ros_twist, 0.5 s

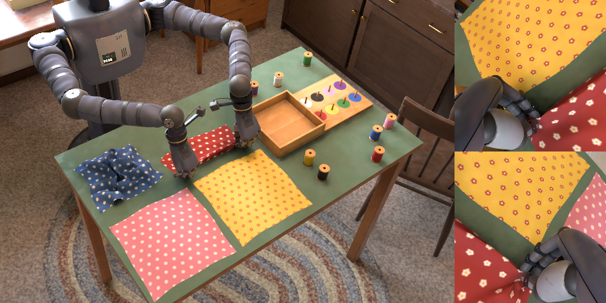R 666 -42 25, -34 -2 -94, 94 7 -34, 0, tips 15 44 122, 21 57 125, 4 53 124, -12 50 122, -27 52 110. L 664 175 25, -34 2 -94, -94 4 34, 0, tips 15 -46 122, 21 -58 125, 4 -54 124, -12 -51 122, -27 -53 110. Base. Camera 1565 -580 1310, -52 41 -75, 58 81 4

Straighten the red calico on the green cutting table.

right_twist: {linear: {x: 0.000, y: 0.000, z: 0.000}, angular: {x: 0.00, y: 0.00, z: 0.00}}
right_gripper: {position: 0.032}
right_thumb: {thumb_x: -0.008, thumb_y: -0.092, thumb_z: 0.029}
right_index: {index_x: 0.002, index_y: 0.063, index_z: 0.015}
right_middle: {middle_x: -0.002, middle_y: 0.046, middle_z: 0.010}
right_ring: {ring_x: 0.000, ring_y: 0.033, ring_z: 0.000}
right_little: {little_x: 0.000, little_y: 0.032, little_z: -0.001}
left_twist: {linear: {x: 0.000, y: 0.000, z: 0.000}, angular: {x: 0.00, y: 0.00, z: 0.00}}
left_gripper: {position: 0.031}
left_thumb: {thumb_x: -0.007, thumb_y: 0.093, thumb_z: 0.027}
left_index: {index_x: 0.003, index_y: -0.058, index_z: 0.013}
left_middle: {middle_x: -0.001, middle_y: -0.045, middle_z: 0.006}
left_ring: {ring_x: 0.000, ring_y: -0.033, ring_z: -0.002}
left_little: {little_x: -0.003, little_y: -0.035, little_z: 0.000}
cmd_vel: {linear: {x: 0.000, y: 0.000}, angular: {z: 0.000}}
